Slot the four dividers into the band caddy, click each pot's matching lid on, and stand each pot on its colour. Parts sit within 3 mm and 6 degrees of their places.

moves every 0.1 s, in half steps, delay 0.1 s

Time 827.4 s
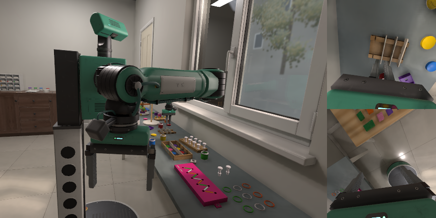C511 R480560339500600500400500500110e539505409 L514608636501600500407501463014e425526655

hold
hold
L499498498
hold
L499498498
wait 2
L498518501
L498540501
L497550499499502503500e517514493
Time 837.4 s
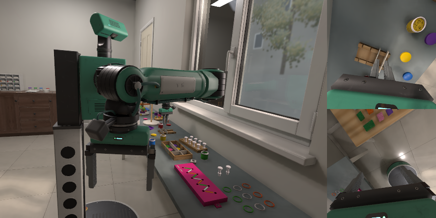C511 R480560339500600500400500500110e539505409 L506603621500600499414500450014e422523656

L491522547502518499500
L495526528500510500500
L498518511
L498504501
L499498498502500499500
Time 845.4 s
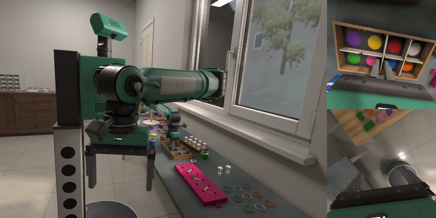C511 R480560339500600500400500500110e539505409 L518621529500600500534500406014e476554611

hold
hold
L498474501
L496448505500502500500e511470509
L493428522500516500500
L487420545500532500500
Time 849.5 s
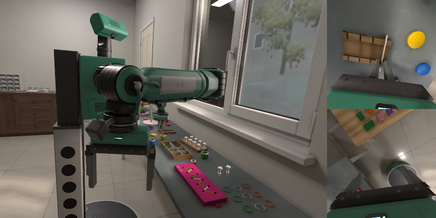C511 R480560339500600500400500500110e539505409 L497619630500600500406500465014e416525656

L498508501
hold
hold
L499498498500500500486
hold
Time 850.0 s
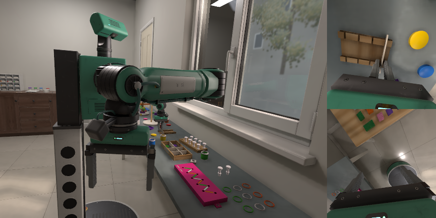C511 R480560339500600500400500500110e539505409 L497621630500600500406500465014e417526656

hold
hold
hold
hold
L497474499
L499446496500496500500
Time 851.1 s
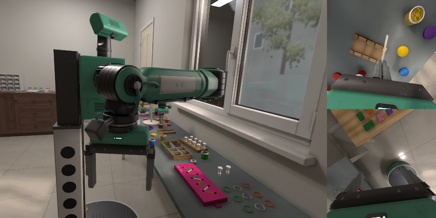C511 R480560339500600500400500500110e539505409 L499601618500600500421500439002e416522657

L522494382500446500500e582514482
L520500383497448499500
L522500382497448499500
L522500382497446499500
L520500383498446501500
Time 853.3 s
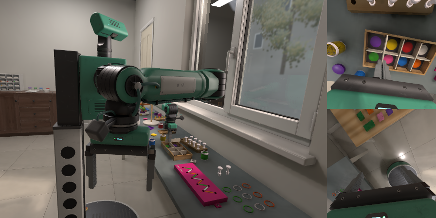C511 R480560339500600500400500500110e539505409 L514611542500600500533500406002e470546624

hold
L494510499500498500500
L492522498
L493522500
L496516501
L498508501
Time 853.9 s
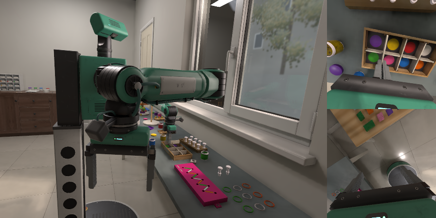C511 R480560339500600500400500500110e539505409 L514615542500600500534500406002e469548623

hold
hold
L496502501
L496500501498500501500
hold
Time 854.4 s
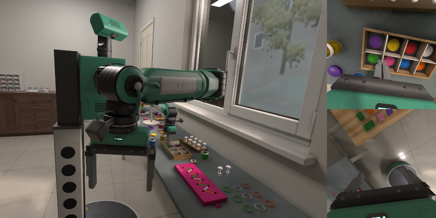C511 R480560339500600500400500500110e539505409 L514616542500600500534500406002e469549623

L498502501
L498510501
L497516499
L498516501
L498512501
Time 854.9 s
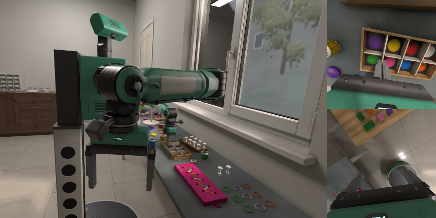C511 R480560339500600500400500500110e539505409 L513618542500600500534500406002e469550623

L498508501
L498504501500500500512
hold
hold
hold
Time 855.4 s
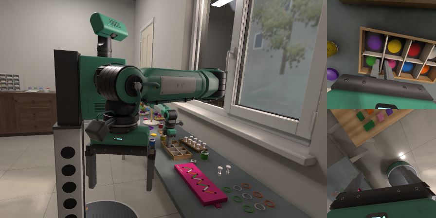C511 R480560339500600500400500500110e539505409 L514620542499600500534500406014e468551622

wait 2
L498474501e506482506
L493446504500500500540
L481424522500500500540
L466420547500500500540
L450442572
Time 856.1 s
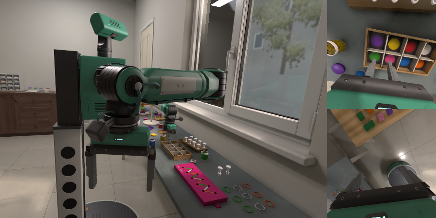C511 R480560338500600500400500500110e539505409 L512610544500600500534500406044e468546626

L436470591e419466576
L430490600e403466577
L430498600
L430500600500500500500
L431500602
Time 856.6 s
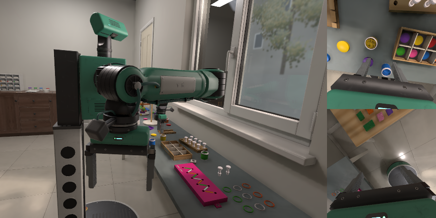C511 R480560339500600500400500500110e539505409 L496602568500600500534500406062e445537646

L429500603
L430500600
L430500600
L430502600502502499500
L433506598
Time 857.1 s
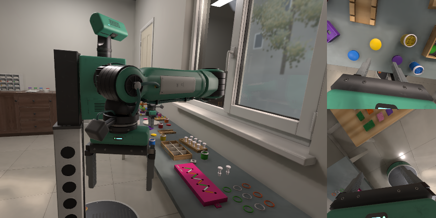C511 R480560339500600500400500500110e539505409 L477602596500600499534499406062e409526657

L437512590
L449526575
L462540554
L480542531
L489536512
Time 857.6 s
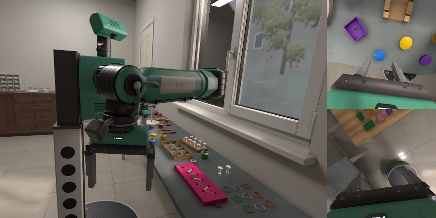C511 R480560339500600500400500500110e539505409 L462608618500600499533499406062e385517656

L497522502
L497506499
hold
hold
hold
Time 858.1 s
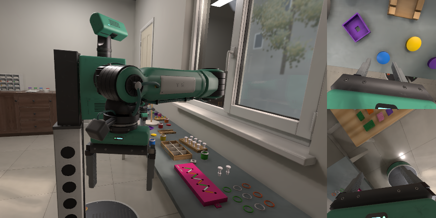C511 R480560339500600500400500500110e539505409 L460613620500600500533500406062e385518656

hold
hold
L501500497
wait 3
L499516496
L500532493
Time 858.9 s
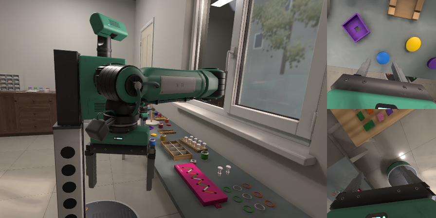C511 R480560339500600500400500500110e539505409 L461613620500600500533500406062e385518656

L501538494e526514502
L499534496
L499524498
L497516499
hold
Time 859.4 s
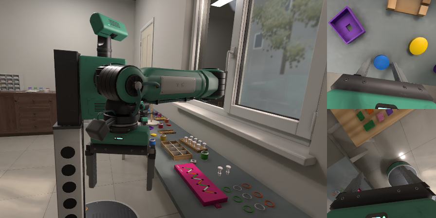C511 R480560339500600500400500500110e539505409 L461622619500600500533500406062e390521657

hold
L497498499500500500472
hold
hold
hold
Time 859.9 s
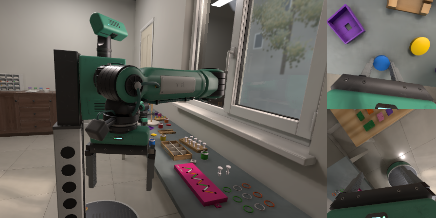C511 R480560339500600500400500500110e539505409 L461623619500600500533500406046e390521657

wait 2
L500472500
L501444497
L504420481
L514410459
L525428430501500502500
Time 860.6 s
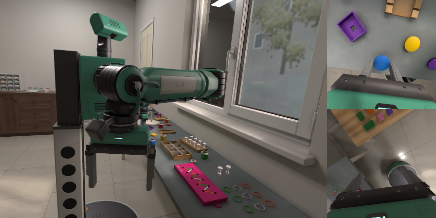C511 R480560339500600500400500500110e539505409 L462612617500600500533500406046e387518657

L538456402
L544480389e612544502
L544496386e626544495
L544500386
L544500386
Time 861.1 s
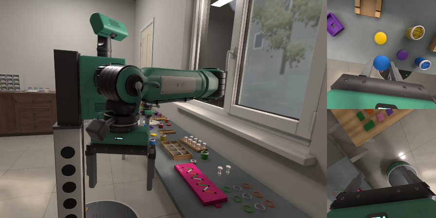C511 R480560339500600500400500500110e539505409 L472602591500600501534501406046e410526657

L541500388
L540500394
L535502409499498498500
L528506426e581528453
L519512446
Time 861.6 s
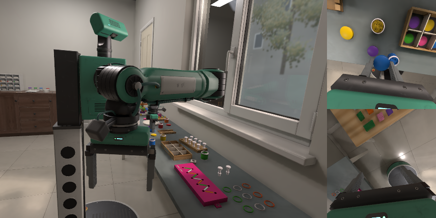C511 R480560339500600500400500500110e539505409 L484602562500600501534501406046e443540645

L511516466
L503512483
hold
hold
hold
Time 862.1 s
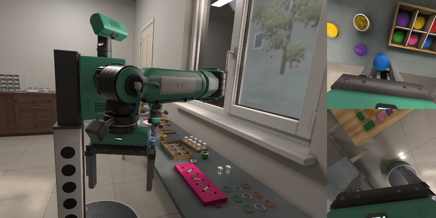C511 R480560339500600500400500500110e539505409 L487605553500600500534500406046e452544639

hold
hold
hold
L498498504
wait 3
L487512494
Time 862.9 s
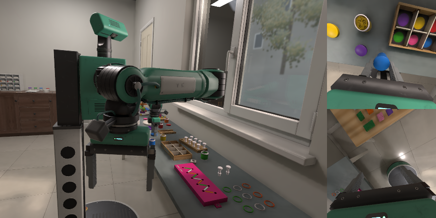C511 R480560339500600500400500500110e539505409 L487605553500600500534500406046e452544639

L478526488
L482534491498500501500
L492538498
L497534502
L498526501
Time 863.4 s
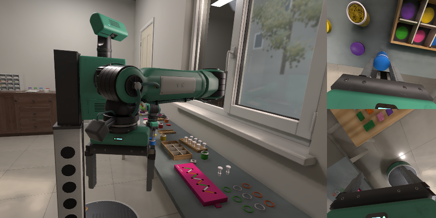C511 R480560338500600500400500500110e539505409 L484613552499600500534500406046e450548638

L497522499
L498530501
hold
L498526501
hold
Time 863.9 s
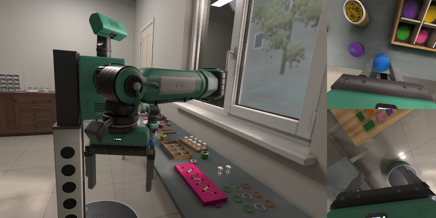C511 R480560338500600500400500500110e539505409 L484615552500600500534500406047e450550638

hold
L496486501e506488501
L498454501500502500500
L507420493500516500500
L518408481500530500500
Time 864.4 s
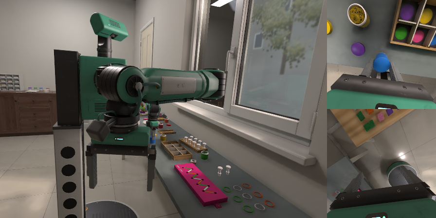C511 R480560339500600500400500500110e539505409 L485609552500600500532500405046e451547638

L542420462500540500500
L564444445500544500500
L576472434500546500500e588476437
L581490431500546500500
L578498433500542500500
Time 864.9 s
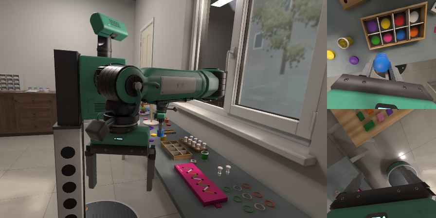C511 R480560338500600500400500500110e539505409 L501594538499600500492500400046e469538628

L573500439499540498500
L562506449499536498500
L549512458499528498500
L533518471501518497500
L520522484501510497500
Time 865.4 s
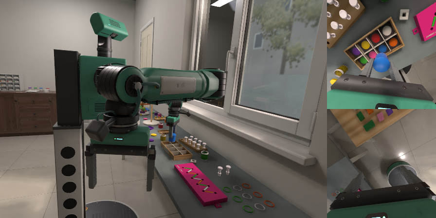C511 R480560338500600500400500500110e539505409 L518596523499600500461500408046e485537611

L508514494499504498500
hold
hold
hold
L495524503
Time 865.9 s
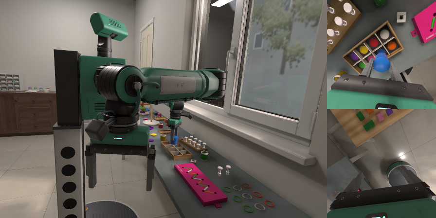C511 R480560339500600500400500500110e539505409 L520599522500600500458500409046e486538608

L493548504
L495560503e494524494
L498558501
L498544501
L498526501
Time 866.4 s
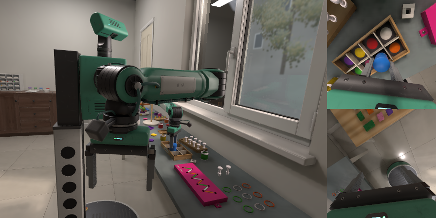C511 R480560339500600500400500500110e539505409 L520612522499600500458500409046e484544607

hold
L497502502
L498500501
hold
L498500501500500500512
hold
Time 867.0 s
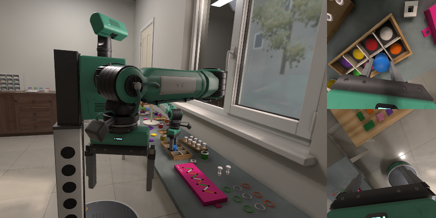C511 R480560339500600500400500500110e539505409 L520615522500600500458500409046e484546607

hold
hold
L496494501499500498504
L497470502
L495446511502500499500
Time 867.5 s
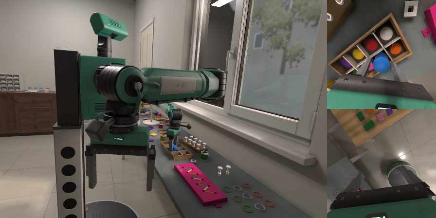C511 R480560338500600500400500500110e539505409 L520615522500600500458500409062e483546607

L480442542
L462450581
L450470605e438468594
L449488614
L448496617
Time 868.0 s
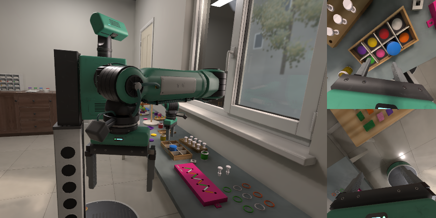C511 R480560339500600500400500500110e539505409 L513602537501600500458501409062e476538622

L445500616
L445500616
L447500615e394474568
L447500615e390466562
L447500615e383468555
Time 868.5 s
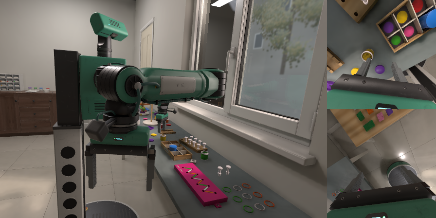C511 R480560339500600500400500500110e539505409 L499602569500600500458500409062e447532646

L449502614e385468543
L451510607
L460524587
L470538566
L483544540
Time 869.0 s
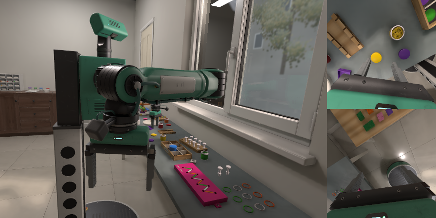C511 R480560339500600500400500500110e539505409 L486605599500600500458500409062e417524656

L492540517502498499500
L498522504
hold
hold
L497498499
hold
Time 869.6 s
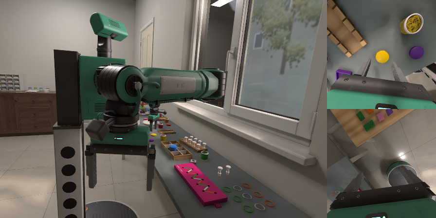C511 R480560339500600500400500500110e539505409 L484613604500600501458501409062e413526657

L499510498
L501526494
L501538494498500501500
L501540497
L499532498
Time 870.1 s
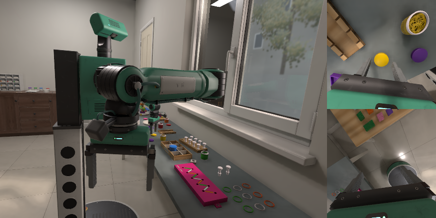C511 R480560339500600500400500500110e539505409 L484619603500600500458500409062e415528656

L497520499
L498510501
hold
hold
L498498501500500500472
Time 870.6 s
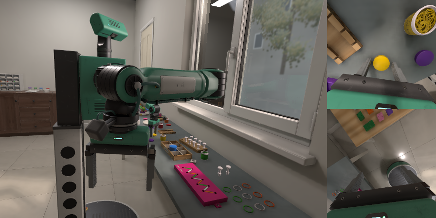C511 R480560339500600500400500500110e539505409 L484624603500600500458500409062e417531655

hold
hold
hold
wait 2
L499472498
L502440496502496499500e494476506
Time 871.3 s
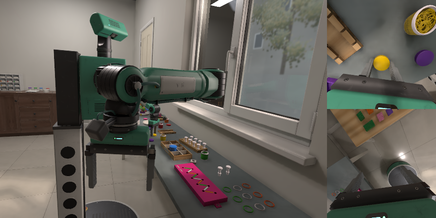C511 R480560339500600500400500500110e539505409 L484623603500600500458500409046e417531655

L513418484502474499500e508474504
L528412467500452500500e531484499
L551434444498442501500e565502490
L568464428498440501500e598514478
L568488428500446500500e598524470
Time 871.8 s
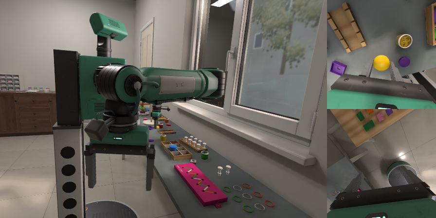C511 R480560339500600500400500500110e539505409 L491604596500600500488500401046e423527655

L559498437499454498500e581530467
L543506452499468498500e560526472
L527512468499482498500e542516479
L513508484499492498500
hold
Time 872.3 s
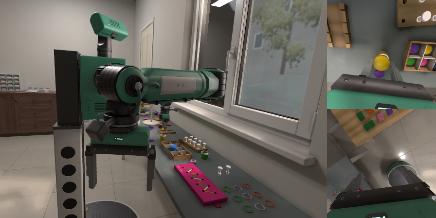C511 R480560339500600500400500500110e539505409 L506605581500600501525501403046e443533648

hold
hold
L486510497
L478524493
L482536495
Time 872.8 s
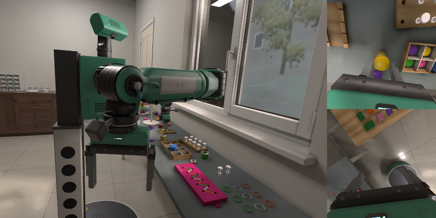C511 R480560339500600500400500500110e539505409 L505606580500600500526500403046e443533647

L493540500
L498534501
L498524501
L498520501
L498526501
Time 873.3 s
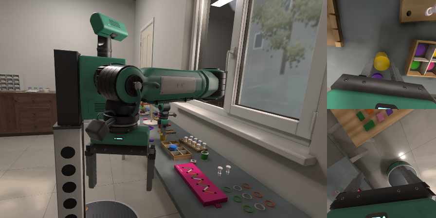C511 R480560339500600500400500500110e539505409 L503614579500600500526500403046e442537646

hold
hold
hold
L496522501
L496516501
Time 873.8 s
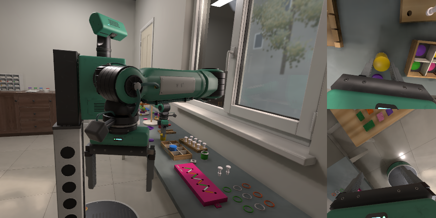C511 R480560338500600500400500500110e539505409 L503615579501600501526500403046e443538646

L496488501
L497454499498502501500
L506418491500512500500e513462506
L512408475500526500500e532456498
L527424451500536500500e558472478
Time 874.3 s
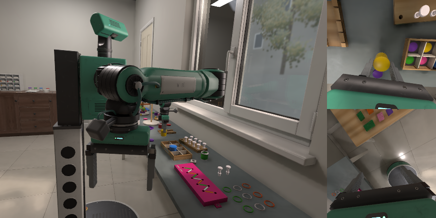C511 R480560339500600500400500500110e539505409 L505603578501600500519500402046e443534647

L543446428500540500500e581484460
L553470414500540500500
L557490409500540500500
L553498414500538500500
L548500420500536500500
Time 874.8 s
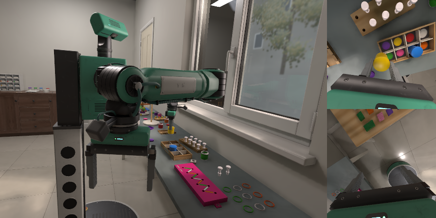C511 R480560339500600500400500500110e539505409 L518594556500600500481500402046e464530635

L541506432499530498500
L534512446499524498500e546502450
L522518464499516498500
L513520479499510498500
L503514491
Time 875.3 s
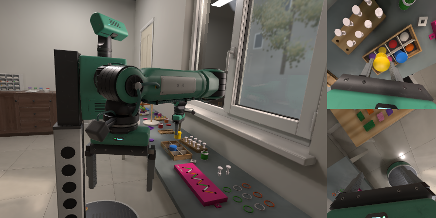C511 R480560338500600500400500500110e539505409 L528597541500600500459500409046e479531621

hold
hold
L498522501502500499500
L498546501
L498560501
